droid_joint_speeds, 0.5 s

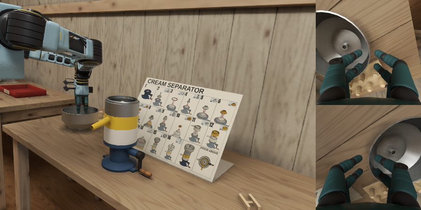R joints 80 -8 -105 57 89 -74 6, 478 86 132, 0 0 -100, 50 87 0, 26, tips 19 -21 131, 19 21 131, -19 21 131, -19 -21 131. L joints 71 35 -83 64 -102 79 89, 576 252 133, 0 0 -100, 51 86 0, 26, tips 19 21 131, 19 -21 131, -19 -21 131, -19 21 131. Torso joints 744. Base. Camera -246 -964 473, 78 59 -22, 62 -78 9

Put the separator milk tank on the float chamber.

[-0.11, -0.09, -0.03, -0.18, -0.04, 0.06, -0.07, 0.77, 0.000, 0.000, 0.000, 0.000, 0.000, 0.000, 0.000, 0.000, 0.000, 0.000, 0.000, 0.000, -0.07, -0.06, -0.02, -0.14, -0.02, -0.08, -0.05, 0.77, 0.000, 0.000, 0.000, 0.000, 0.000, 0.000, 0.000, 0.000, 0.000, 0.000, 0.000, 0.000, 0.000, 0.000, 0.000, 0.000]
